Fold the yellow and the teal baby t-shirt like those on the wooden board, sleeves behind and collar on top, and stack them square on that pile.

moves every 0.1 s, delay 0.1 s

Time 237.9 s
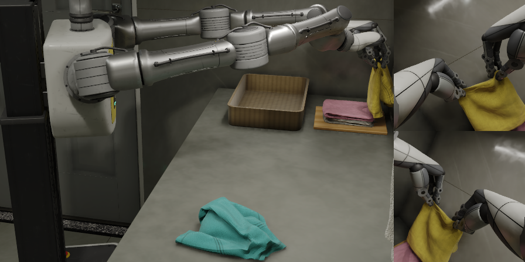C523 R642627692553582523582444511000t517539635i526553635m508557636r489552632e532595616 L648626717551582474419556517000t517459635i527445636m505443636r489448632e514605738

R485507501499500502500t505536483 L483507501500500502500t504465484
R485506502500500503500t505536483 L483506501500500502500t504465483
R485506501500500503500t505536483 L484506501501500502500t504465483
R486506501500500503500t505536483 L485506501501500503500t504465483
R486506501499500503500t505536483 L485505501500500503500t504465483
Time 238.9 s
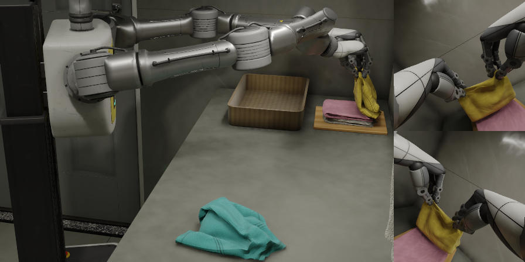C523 R628636695544587522588453512000t517539635i526553635m508557636r489552632e533594609 L633635719543587476414547518000t517459635i526445636m505443636r489448632e504610760

R489509501499500503500t505536483 L488509501500500503500t504465484e498500505
R489509501499500503500t505536483 L488509500500500503500t504465484
R489509501500500503500t505536483 L489510501501500503500t504465484
R490510501500500504500t505536483 L490510501501500503500t504465483
R491511501499500504500t505536483 L490510500501500504500t504465483
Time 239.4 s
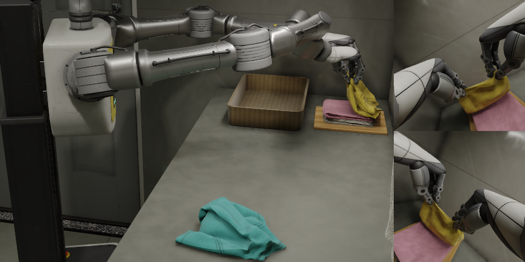C523 R623641696539590521590458512000t517539635i526553635m508557636r489552632e534595608 L628641721538590477411542518000t517459635i526445636m505443636r489448632e501610764

R491510501499500503500t505536483 L490511500501500504500t505465483
R490510500500500503500t505536483 L491510500501501503500t505465484
R491511500500500503500t505536483 L491510500501501503500t504465484
R492512500500500503500t505536483 L491511500501500503500t504465483
R492511501499500504500t505536483 L492512500500500503500t504465483
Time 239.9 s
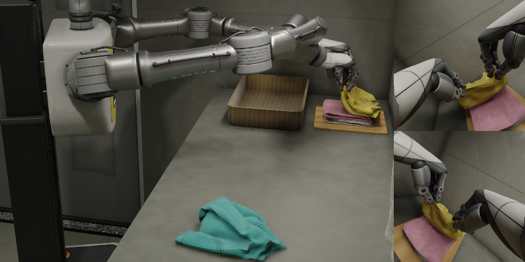C523 R619647697534592520592463513000t517539635i526553635m508557636r489552632e534596608 L624647721533592477409537519000t517459635i526445636m505443636r489448632e500611766

R493510500t505536483 L493511500500500503500t504465483
R493509500500500503500t505536483 L493509500501500503500t504465483
R494507499t505536483 L494507500501500503500t504465484
R496505499500500502500t505536483 L496505499t504465484
Rt505536483 Lt504465483
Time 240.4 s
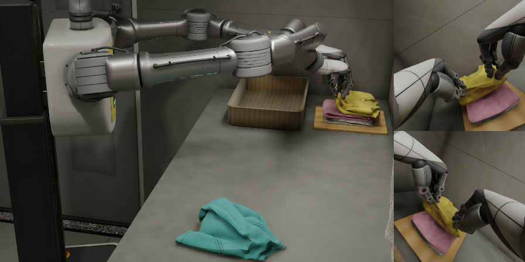C523 R616653698529594520594468513000t517539635i526553635m508557636r489552631e534599609 L621653722528594478407532519000t517459635i526445636m505443636r489448632e499613768

Rt505536483 Lt504465483
Rt505536483 Lt504465483
Rt505536483 Lt504465483
Rt505536483 L498499499t504465483
Rt505536483 Lt504465484
Rt505536483 Lt504465484
R500499499t505536483 Lt504465483
Rt505536483 Lt504465483
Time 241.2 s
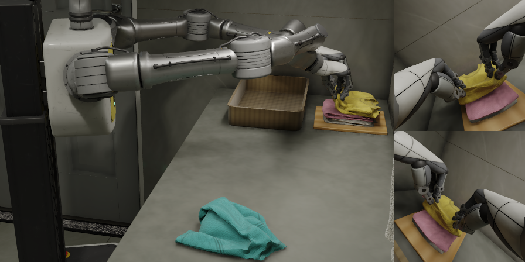C523 R615654698528594519594469513000t517539635i526553635m508557636r489552631e534599609 L620654722527594478407531519000t517459635i526445636m505443636r489448632e499613768

Rt505536483 Lt504465483
Rt505536483 Lt504465483
Rt505536483 Lt504465483
Rt505536483 Lt504465484
R498500499t505536483 L498500499500500501500t504465484
R496502499t505536483 L496501499t504465483
R494503499500500501500t505536483 L495502500501500501500t504465483
R494503499500500502500t505536483 L494503500501500501500t504465483
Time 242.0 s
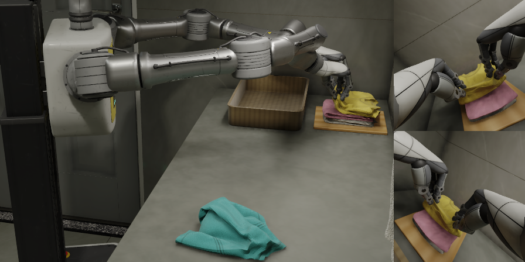C523 R615655698528594520594470513000t517539635i526553635m508557636r489552631e534600609 L620654722526594478407530519000t517459635i526445636m505444636r489448632e499613768

R494504499500500502500t505536483 L493504500500500502500t504465483
R493506499499500502500t505536484 L493506500500500502500t504465483
R493506499499500502500t505536484 L493506500501500502500t504465484
R493506499500500502500t505536483 L493506500501500502500t504465484
R494506499500500502500t505536483 L494506500500500503500t504465484
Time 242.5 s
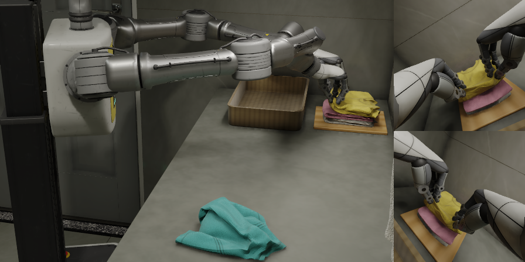C523 R612658698524595519595473513000t517539635i526553635m508557636r489552631e534601609 L617658723523595479406527520000t517459635i526445636m505444636r489448632e498614769

R495507499500499502500t505536483 L495507500500500503500t504465483
R496507500500499503500t505536483 L496507500501500502500t504465483e504500496
R496507500500500503500t505536483 L496507499501500502500t504465483e503501496
R496507499t505536483 L497506499501500502500t504465483e504501495
R497507499499500502500t505536483 L497506499t504465483
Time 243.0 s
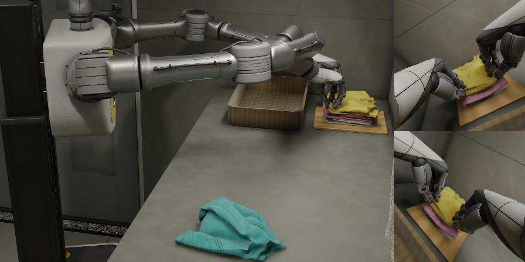C523 R610662699520596519596477514000t517539635i526553635m508557636r489552631e534603609 L615662723519596480405523520000t517459635i526445636m505444636r489448632e497614770

R498506499t505537483 L498505500500500501500t504465484
R498505499500500501500t505537483 L499504500500500501500t504465483
Rt505537483 Lt504465483
Rt505537483 Lt504465483
Rt505537483 Lt504465483
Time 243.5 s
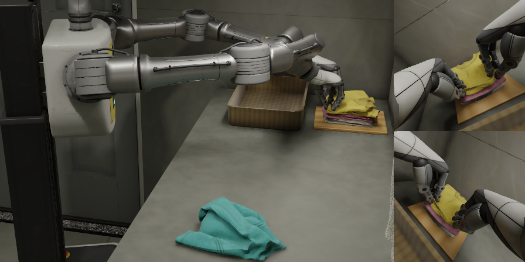C523 R609663699519596518597479514000t517539635i526553635m508557635r489552632e534604610 L614663723518596480404522520000t517459635i526445636m505444635r489448632e498614769

R499504499t505537483 Lt504465483
Rt505537483 Lt504465483
Rt505537483 Lt504465483
Rt505537483 Lt504465483
Rt505537483 Lt504465483
Rt505537483 Lt504465483
Rt505536484i494482491m498489495 Lt504466484i494521490m500510495
R498503499t502524490i497494497m498497497r500506501 L498501501t502478490i497511495m501502497r500493500
R497502498t499502497i500509500m499509499r500514501 L498500501t499500497i499493499m501490499r500481502
R497501498t498488499i500518501m499512499r500518500 L497500501t498513499i500484500m501485500r500481500
R498499498t497484500i500519499m500515500r500521500 L497498501t497516500i499482500m500485501
R498498498t497484501i499518499m500515502r500515499 L497497500t497517501i499482499m500486501r500492498
